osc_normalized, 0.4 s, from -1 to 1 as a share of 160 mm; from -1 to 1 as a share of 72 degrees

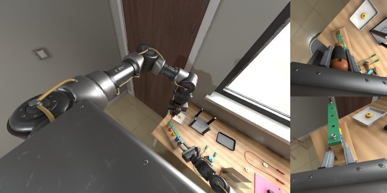R 413 -72 73, 43 77 -47, 87 -49 0, 24. L 495 73 265, -1 -1 -100, 45 -89 0, 33. Base. Camera 110 44 871, 50 36 -78, 59 -81 0

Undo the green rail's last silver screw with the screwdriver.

[0.000, 0.000, 0.000, 0.000, 0.000, 0.000, 0.68, -0.005, 0.001, 0.001, 0.000, 0.004, 0.691, 1.00, 0.000, 0.000, 0.000]
